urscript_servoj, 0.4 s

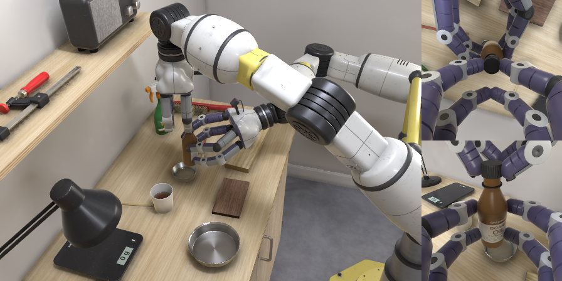R joints 96 9 -83 101 -153 56 -18, 803 275 136, 74 62 -25, 64 -77 0, 42, tips 29 -33 233, 29 35 233, -29 33 233, -29 -32 234. L joints 138 10 -141 48 -34 98 135, 837 291 237, 1 2 -100, -42 91 1, 21, tips 29 23 233, 29 -24 233, -29 -11 233, -29 8 234. Torso joints 407. Camera 298 1225 1017, 33 -71 -62, -92 -39 -4
servoj([1.6671, 0.1653, -1.4562, 1.7669, -2.6660, 0.9767, -0.3140]) # right
rq_move(202) # right
set_thumb([0.029, -0.033, 0.233]) # right
set_index([0.029, 0.035, 0.233]) # right
set_middle([-0.029, 0.033, 0.233]) # right
set_ring([-0.029, -0.032, 0.234]) # right
servoj([2.4172, 0.1829, -2.4601, 0.8424, -0.5906, 1.7096, 2.3565]) # left
rq_move(228) # left
set_thumb([0.029, 0.023, 0.233]) # left
set_index([0.029, -0.024, 0.233]) # left
set_middle([-0.029, -0.011, 0.233]) # left
set_ring([-0.029, 0.008, 0.234]) # left
set_torso([0.407])

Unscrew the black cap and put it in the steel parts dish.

servoj([1.6671, 0.1657, -1.4560, 1.7676, -2.6668, 0.9767, -0.3138]) # right
rq_move(220) # right
set_thumb([0.029, 0.001, 0.220]) # right
set_index([0.030, -0.016, 0.209]) # right
set_middle([-0.028, -0.017, 0.209]) # right
set_ring([-0.028, 0.017, 0.212]) # right
servoj([2.4165, 0.1803, -2.4593, 0.8352, -0.5890, 1.7161, 2.3526]) # left
rq_move(247) # left
set_thumb([0.030, -0.009, 0.218]) # left
set_index([0.027, 0.025, 0.207]) # left
set_middle([-0.029, 0.037, 0.204]) # left
set_ring([-0.029, -0.041, 0.202]) # left
